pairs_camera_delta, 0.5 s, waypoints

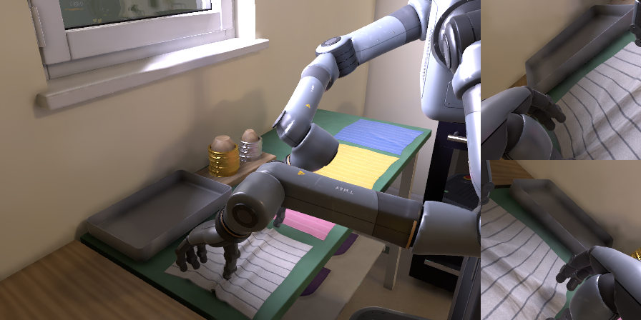R 61 135 920, 3 90 43, -87 -19 46, 51, tips 17 21 124, 27 88 125, 6 88 125, -17 98 121. L -47 209 772, 3 90 44, 81 24 -54, 51, tips 18 -21 124, 27 -88 125, 6 -89 125, -17 -100 121. Base. Camera 1344, -3 -90 -43

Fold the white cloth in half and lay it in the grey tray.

R: position x=-14 y=-3 z=+8 rotation rx=-0.4 ry=+1.2 rz=-0.3 thumb thumb_x=+0 thumb_y=+0 thumb_z=+0 index index_x=+0 index_y=+0 index_z=+0 middle middle_x=+0 middle_y=+1 middle_z=+0 ring ring_x=+0 ring_y=+1 ring_z=+0 | L: position x=-14 y=-4 z=+9 rotation rx=-0.6 ry=+0.2 rz=-0.5 grip=-1 thumb thumb_x=+0 thumb_y=+0 thumb_z=+0 index index_x=+0 index_y=+0 index_z=+0 middle middle_x=+0 middle_y=+0 middle_z=+0 ring ring_x=+0 ring_y=+0 ring_z=+0 | base forward=+0 left=+0 turn_left=+0.0
